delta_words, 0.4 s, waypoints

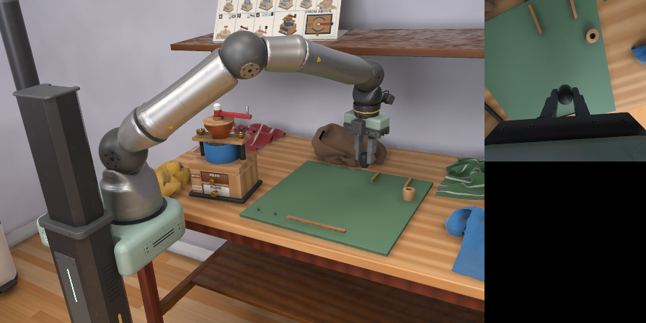R 290 498 1147, -1 100 1, 66 1 -75, 26. Base. Camera 649, -3 39 92, 100 8 0

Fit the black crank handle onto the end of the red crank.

R left 113 up 92 away 46 cw 2 tipleft 1 close 25 B500500500
